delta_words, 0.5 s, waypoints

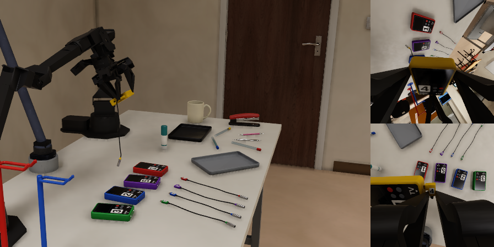R -211 329 1467, 29 96 -1, -2 0 -100, 10. L -207 342 1569, 42 70 -57, 86 -52 0, 65. Camera 611, 1 27 96, 100 -2 0

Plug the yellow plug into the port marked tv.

R right 1 up 1 tipnear 2 ccw 1 tipleft 1 close 10 L left 1 tipaway 0 close 6
